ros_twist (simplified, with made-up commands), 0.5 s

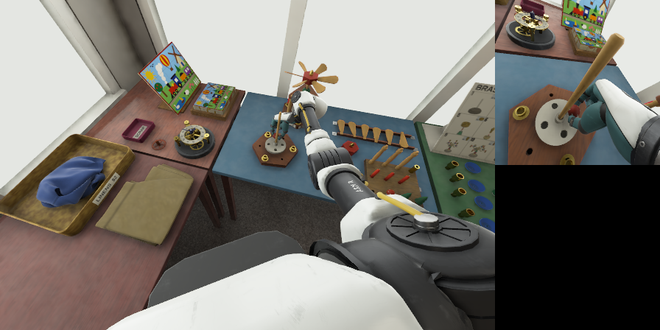R 585 -349 74, -11 22 -97, 93 37 -2, 12, tips 16 28 124, 16 66 125, 6 45 63, -10 43 56, -22 42 51. Base. Camera 60 -28 732, 52 -18 -83, -32 -95 0

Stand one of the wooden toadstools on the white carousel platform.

twist: {linear: {x: 0.000, y: 0.000, z: 0.000}, angular: {x: 0.00, y: 0.00, z: 0.00}}
gripper: {position: 0.023}
thumb: {thumb_x: -0.002, thumb_y: -0.040, thumb_z: 0.005}
index: {index_x: -0.003, index_y: 0.041, index_z: 0.005}
middle: {middle_x: 0.000, middle_y: -0.001, middle_z: 0.003}
ring: {ring_x: 0.000, ring_y: -0.001, ring_z: 0.003}
little: {little_x: 0.000, little_y: -0.001, little_z: 0.004}
cmd_vel: {linear: {x: 0.000, y: 0.000}, angular: {z: 0.000}}
